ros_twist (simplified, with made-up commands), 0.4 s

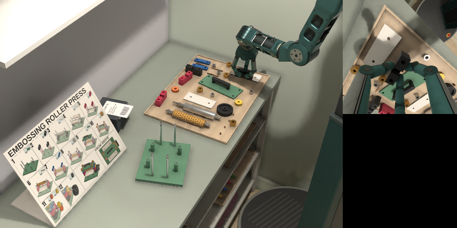R 455 -24 65, 0 0 -100, -52 85 0, 24, tips 0 -24 152, 16 9 150, -16 9 150. Base. Camera -704 1307 1303, 59 -48 -65, -62 -79 1

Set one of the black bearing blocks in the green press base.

twist: {linear: {x: 0.086, y: 0.136, z: 0.091}, angular: {x: 0.43, y: -0.30, z: -0.40}}
gripper: {position: 0.009}
thumb: {thumb_x: 0.000, thumb_y: 0.000, thumb_z: 0.000}
index: {index_x: 0.000, index_y: 0.000, index_z: 0.000}
middle: {middle_x: 0.000, middle_y: 0.000, middle_z: 0.000}
cmd_vel: {linear: {x: 0.000, y: 0.000}, angular: {z: 0.000}}
